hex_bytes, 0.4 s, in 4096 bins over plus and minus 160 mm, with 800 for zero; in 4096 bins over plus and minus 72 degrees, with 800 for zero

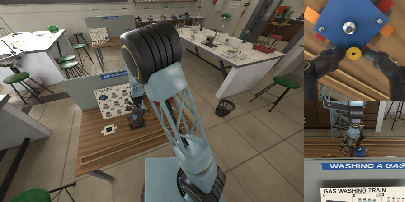R -106 751 509, 0 100 0, 57 0 82, 28, tips 0 -27 175, 30 104 172, 0 24 177, -30 104 173. Camera 1644, 0 73 69, 100 0 0

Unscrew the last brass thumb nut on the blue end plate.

7ED8028028077FFCAFDE18008368028008CA7608007D080E8008C9761
